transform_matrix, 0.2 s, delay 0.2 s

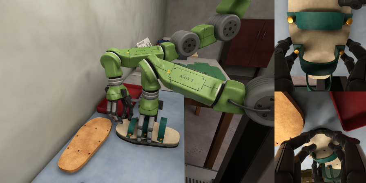R 481 95 823, -21 22 -95, -50 -86 -9, 19, tips 18 -17 146, 18 17 146, -18 27 151, -18 -17 147. L 359 115 818, 0 0 -100, -1 -100 0, 113, tips 18 62 147, 18 -67 148, -18 -62 147, -18 57 147. Base. Camera 285 569 1224, 23 -85 -47, -96 -27 2
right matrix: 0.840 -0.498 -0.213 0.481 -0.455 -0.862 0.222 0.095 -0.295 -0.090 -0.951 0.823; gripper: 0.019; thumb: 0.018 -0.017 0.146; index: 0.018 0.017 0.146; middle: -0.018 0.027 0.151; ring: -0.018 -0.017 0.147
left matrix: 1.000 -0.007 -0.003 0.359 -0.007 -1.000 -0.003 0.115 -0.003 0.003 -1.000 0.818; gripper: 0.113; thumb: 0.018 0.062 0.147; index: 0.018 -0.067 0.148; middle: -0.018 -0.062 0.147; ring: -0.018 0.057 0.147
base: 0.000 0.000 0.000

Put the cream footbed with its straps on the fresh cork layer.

right matrix: 0.843 -0.497 -0.207 0.479 -0.454 -0.863 0.223 0.094 -0.289 -0.094 -0.953 0.830; thumb: 0.018 -0.017 0.147; index: 0.018 0.018 0.146; middle: -0.018 0.019 0.147; ring: -0.018 -0.018 0.146
left matrix: 1.000 -0.005 -0.004 0.359 -0.005 -1.000 -0.002 0.115 -0.004 0.002 -1.000 0.828; gripper: 0.097; thumb: 0.018 0.059 0.148; index: 0.018 -0.062 0.149; middle: -0.018 -0.056 0.148; ring: -0.018 0.051 0.148
